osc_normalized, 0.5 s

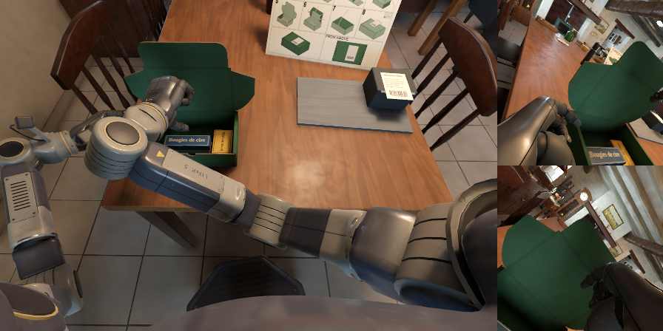R 493 80 947, 42 -34 -84, 88 -8 47, 52, tips 15 1 125, 15 93 125, 6 44 74, -10 40 66, -21 39 60. L 515 224 862, -15 -94 -31, -99 16 0, 40, tips 15 -9 124, 15 -84 125, 7 -44 74, -10 -40 66, -22 -39 60. Base. Head -9 60. Camera 99 -8 1338, 49 -8 -87, -16 -99 0

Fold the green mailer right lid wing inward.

[0.074, -0.137, 0.285, 0.184, -0.525, 0.141, 0.03, 0.002, 0.017, 0.003, 0.003, -0.021, 0.003, 0.002, -0.002, 0.001, 0.000, 0.001, 0.008, -0.005, -0.001, 0.007, -0.019, -0.139, -0.164, 0.000, 0.000, 0.000, 0.14, 0.000, 0.000, 0.000, 0.000, 0.000, 0.000, 0.000, 0.000, 0.000, 0.000, 0.000, 0.000, 0.000, 0.000, 0.000, 0.000, 0.000, 0.000, 0.000, 0.000]
